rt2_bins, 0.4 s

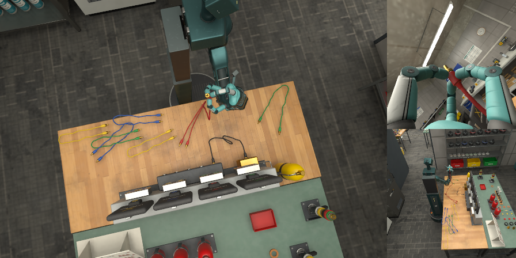R -51 -345 701, -85 2 52, -52 1 -85, 16, tips 0 -15 135, 15 9 135, -15 8 135. Base. Camera -153 -564 1482, 3 14 -99, 98 -21 0

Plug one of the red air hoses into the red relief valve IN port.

0 131 128 146 128 129 132 252 128 128 128 127 127 128 128 129 129 128 128 128
